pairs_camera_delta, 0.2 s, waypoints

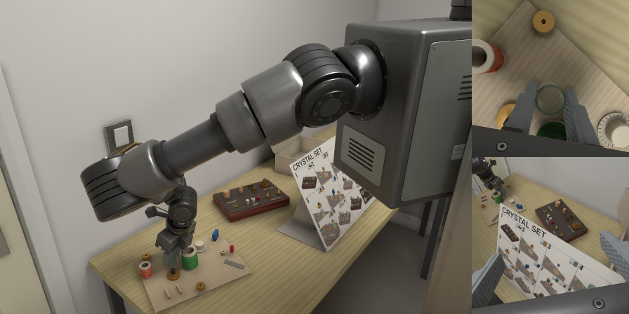R 412 -181 1099, -82 51 24, -8 -54 84, 110. L -186 285 1008, -25 80 55, 53 -37 76, 30. Base. Camera 709, -3 -91 -42

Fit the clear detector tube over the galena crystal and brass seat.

R: position x=+0 y=+0 z=+0 | L: position x=+0 y=-3 z=-1 rotation rx=+0.1 ry=+0.0 rz=+0.0 grip=-3
